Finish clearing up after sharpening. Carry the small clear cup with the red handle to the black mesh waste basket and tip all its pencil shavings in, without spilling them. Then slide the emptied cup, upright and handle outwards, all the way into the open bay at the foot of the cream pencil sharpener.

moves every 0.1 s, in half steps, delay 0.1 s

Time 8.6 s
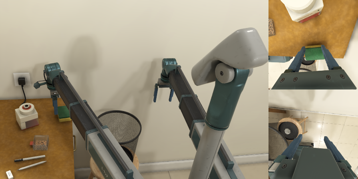C536 R565780607500600500598500519080e571717582 L421780571500600499468501595058e434717549

hold
hold
L504496476502504496500
L505496448503506493500
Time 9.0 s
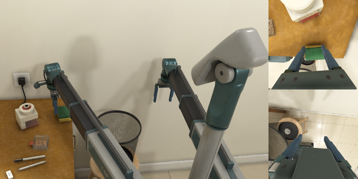C536 R565780607500600500598500519080e571717582 L421780570501600500469501595058e434717549

L503494421505508489500
L499494402504510485500
L488492395505510483500
L477492397505510483500
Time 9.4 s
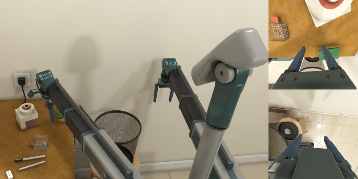C536 R565780607500600500598500519080e571717582 L421780552510599503475500597058e431717533

L467490399503512482500
L457488403503512482500
L445486409503510482500
L441486418502510481500
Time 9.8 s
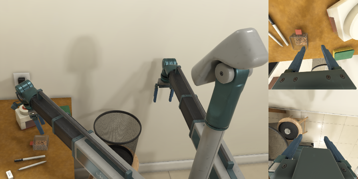C536 R565780607500600500598500519080e571717582 L413778530524597505484499599058e418717511

L448488439502508486500
L462490457501506492500
L480492476500504496500
R503496499
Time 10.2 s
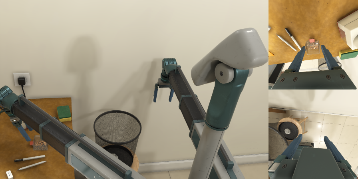C536 R565780607500600500598500519080e571717582 L402776518534594504489499599058e402717500

hold
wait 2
R501496498
hold
R501500498 L501502498
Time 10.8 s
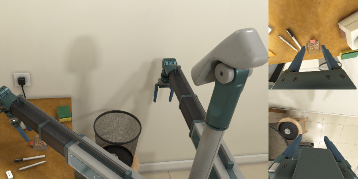C536 R565780607500600500598500519080e571717582 L402776517534594504489500599058e401717499

R501514498e500518500 L501514498e500518500
R501530498e500532500 L501530498e502532501
R501544498e500542500 L501544498e504542502
R503550499e500544500 L501550498e506544501
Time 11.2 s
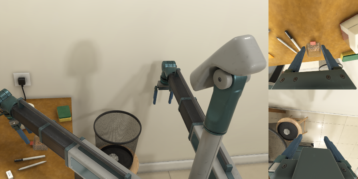C536 R565785607500600500598500519080e571721582 L402781517534594504489500599058e401721499

R503548499e499544502 L503548499e504544502
R503542499e499542502 L503540499e499542502
R500528500e499530502 L501526498e495530502
hold
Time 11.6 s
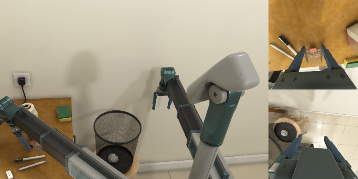C536 R565795607500600500598500519080e571731582 L402791517534594504489500599058e401731499

R501494498
hold
hold
L507496499500500500484
L513496499499502502476
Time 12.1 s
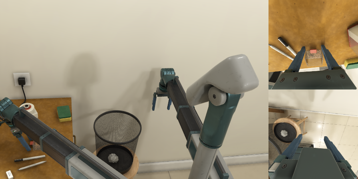C536 R565795607500600500598500519080e571732582 L402792517534594504489500599058e401732499

L513496501
L507496499
L503496499500500500500
L501496498500500500476
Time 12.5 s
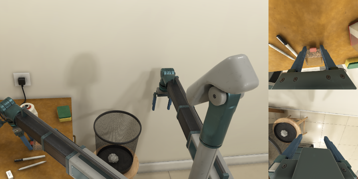C536 R565795607500600500598500519080e571732582 L404792517534594503490500600041e403732500

hold
hold
hold
L503496499500500500493
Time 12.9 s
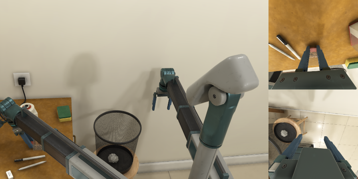C536 R565795607500600500598500519080e571732582 L404792517534594503490500600023e403732500

L503496499500500500504
hold
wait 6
R501486498e500490500 L501486498e497490501
R501470498e500474500 L501470498e497474501
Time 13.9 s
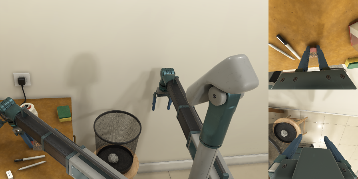C536 R565795607500600500598500519080e571732582 L404791517534594503490500600023e403732500

R501454498e500462500 L501454498e497462501
R503444499e500456500 L501444498e493456501
R503440499e500456500 L501440498e491456501
R503440499e500458500 L501442498e493458501
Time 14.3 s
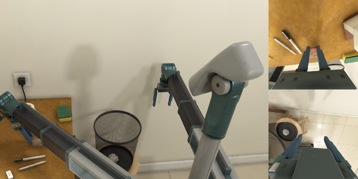C536 R565786607500600500598500519080e571725582 L404782517535594503490500600023e403725500

R501446498e500458500 L503448499e499458502
R501458498e500462500 L503460499e506462502
hold
hold
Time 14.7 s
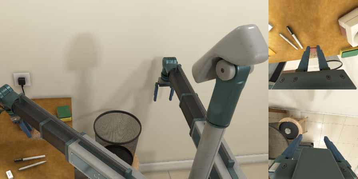C536 R565777607500600500598500519080e571715582 L404774517534594503490500600023e403715500

hold
hold
hold
L511496496500490500500
L522496494500476500500
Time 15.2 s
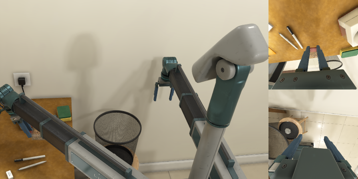C536 R565778607500600500598500519080e571715582 L404774517534594503490500600023e403715500

L536496492500462500500
L547496487500452500500
L553496488500448500500
L557498489500448500500
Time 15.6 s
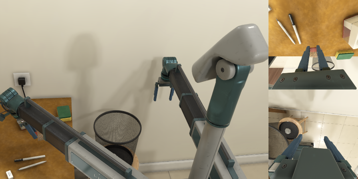C536 R565778607500600500598500519080e571715582 L411774516532594512464500593023e412715493

L560498493499448502500
L561500494498448506500
L564502497495448507500
L566504498493448506500
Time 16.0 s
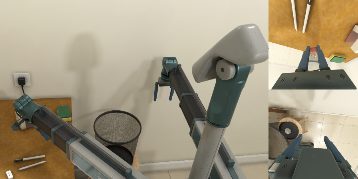C536 R565778607500600500598500519080e571715582 L424774514523595522430500571023e429715484

L567504500491448505500
L568504503489450506500
L569504506487450505500
L570504508486448503500
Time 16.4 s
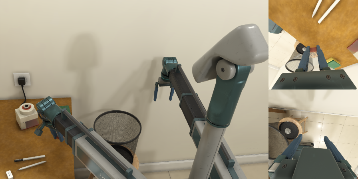C536 R565778607500600500598500519080e571715582 L439776515509597522408500539023e451715482

L573504512484450502500
L574502514484450502500
L573502518483450499500
L573500523482450497500
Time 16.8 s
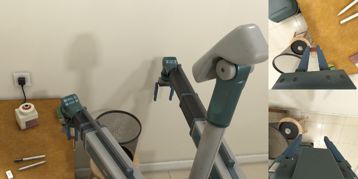C536 R565778607500600500598500519080e571715582 L455777518500599512400500501023e469715489

L573500527483450495500
L572498531483450495500
L568496534482452492500
L568494535482452490500
